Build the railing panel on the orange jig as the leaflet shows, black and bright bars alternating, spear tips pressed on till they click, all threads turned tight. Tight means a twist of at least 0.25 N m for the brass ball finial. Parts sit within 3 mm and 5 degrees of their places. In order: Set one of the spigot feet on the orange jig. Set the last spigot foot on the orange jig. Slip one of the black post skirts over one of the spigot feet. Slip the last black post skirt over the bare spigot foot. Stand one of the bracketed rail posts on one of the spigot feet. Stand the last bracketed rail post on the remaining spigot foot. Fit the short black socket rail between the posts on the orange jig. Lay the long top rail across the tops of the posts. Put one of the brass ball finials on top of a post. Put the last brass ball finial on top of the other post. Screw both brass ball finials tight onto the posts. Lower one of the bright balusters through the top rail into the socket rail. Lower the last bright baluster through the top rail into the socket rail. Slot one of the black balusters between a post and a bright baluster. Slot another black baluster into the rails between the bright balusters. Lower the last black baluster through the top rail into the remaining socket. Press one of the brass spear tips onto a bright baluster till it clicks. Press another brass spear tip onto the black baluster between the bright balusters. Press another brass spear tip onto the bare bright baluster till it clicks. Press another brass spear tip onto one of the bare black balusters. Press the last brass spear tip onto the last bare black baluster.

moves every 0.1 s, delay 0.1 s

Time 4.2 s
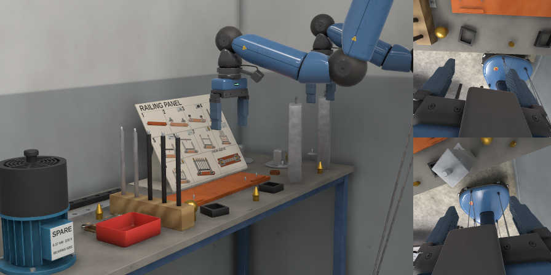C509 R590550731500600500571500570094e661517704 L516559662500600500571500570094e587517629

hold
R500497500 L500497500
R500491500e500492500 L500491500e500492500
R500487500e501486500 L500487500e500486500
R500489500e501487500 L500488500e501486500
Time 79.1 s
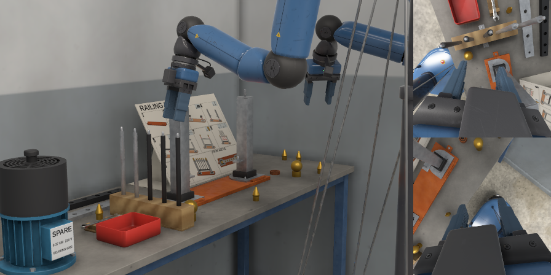C509 R583548705495593537599500516056e660506655 L478551644479597488452500588054e545515595

B518500500
B524500500
R497501502 B530501500
B534501500
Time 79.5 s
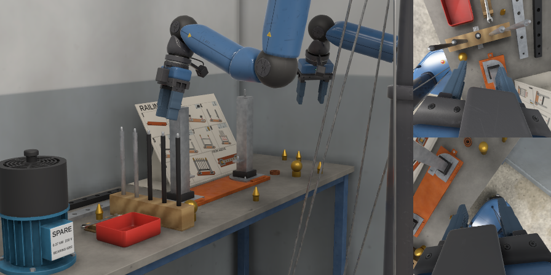C509 R575548711494593537599500516056e651506661 L470551650479597489452500588054e536515602

B536501499
B536500499
B535500500
B534500500
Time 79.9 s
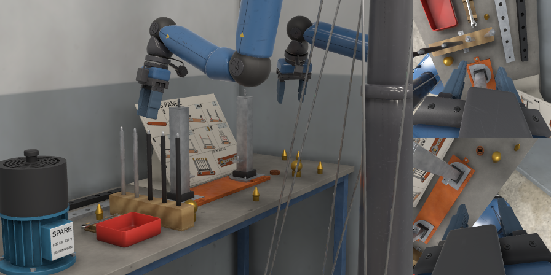C509 R561548720495593537599500515056e638506670 L457551660479597488452500588054e523515611

B530501500
B525501500
B519500500
B513500500
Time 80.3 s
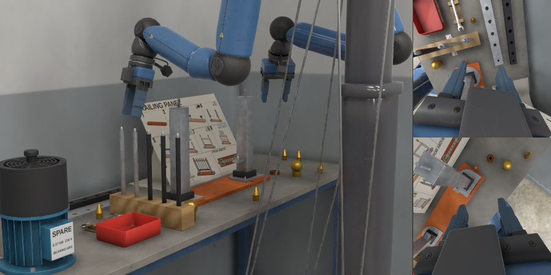C509 R551548727495593536599499515056e629506677 L447551667479597488452500588054e513515618

B506500500
hold
hold
hold
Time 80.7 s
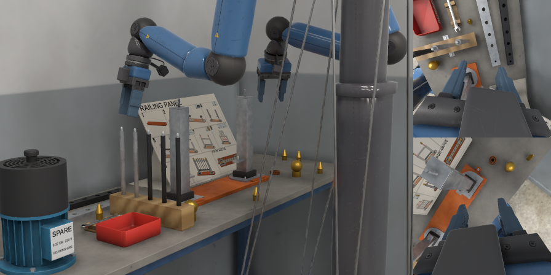C509 R551548728495593537599500515056e628506678 L446551668479597488452500588054e512515619

hold
hold
L487508506500497500500
L476516510500493500500
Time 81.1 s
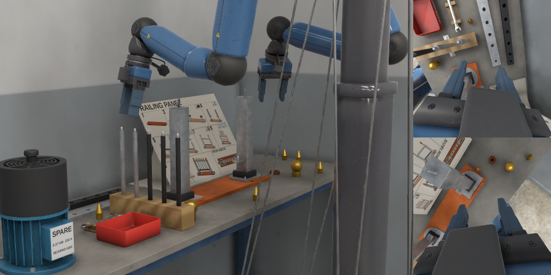C509 R551548728495593537599500515056e628506678 L444552669479597488451500587054e511514620

L470521511500490500500
L467524510500489501500
L465526509500488501500
L465526509500488501500
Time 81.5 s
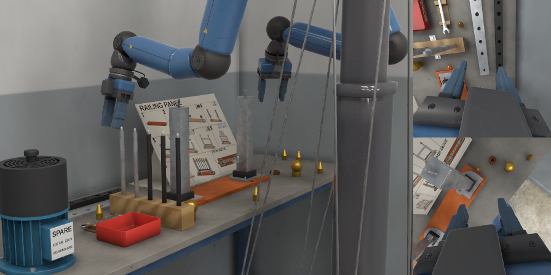C509 R551548728495593537599500515056e628506678 L432562673481597485439500579054e503512627

L466526509500487501500
L467525509500488501500
L473520507500490501500
L480514505500493500500
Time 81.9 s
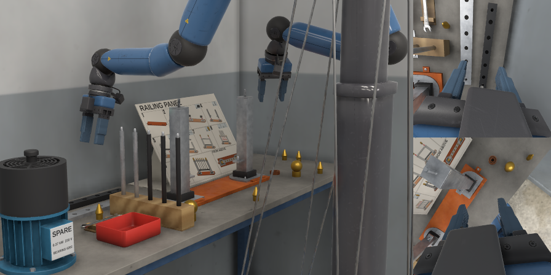C509 R551548728495593537599500515056e628506678 L417573677483597481425500566054e489504636

L490507503500497500500
L497501501
hold
hold
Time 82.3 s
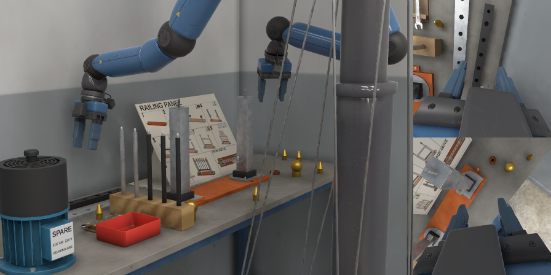C509 R551548728495593537599500515056e628506678 L413576678484597480422501563054e482498641

hold
hold
R500502500 L500502500
R500507500e500507500 L500507500e501508500
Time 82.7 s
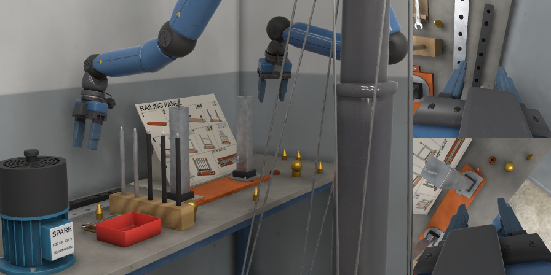C509 R551548728495593537599500515056e628506678 L413576678484597480422501563054e482499641

R500514500e500516500 L500514500e501517499
R500521500e500521500 L500521500e500521500
R500525500e501521500 L500526500e499520501
R500524500e501520500 L500525500e499520501
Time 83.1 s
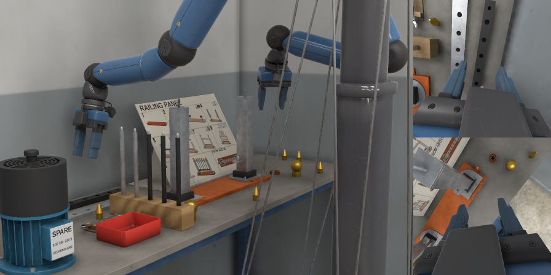C509 R551557728495593537599500515056e628514678 L413585678484597480422500563054e482506641

R500522500e500520500 L500522500e500520500
R500520500e500520500 L500519500e501521500
R500520500e500520500 L500519500e500521500
R500520500e500520500 L500520500e500520500
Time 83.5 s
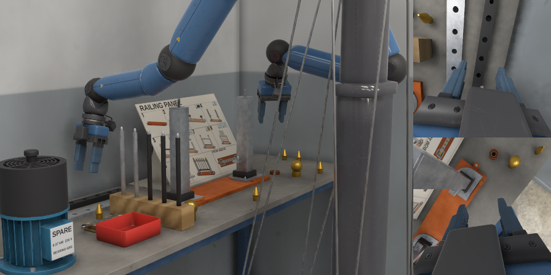C509 R551567728495593537599500516056e628523678 L413595678484597480422501563054e482516641

R500519500e500520500 L500519500e501520500
R500516500e500520500 L500516500e502521499
R500510500e499518500 L500510500e502519498
hold
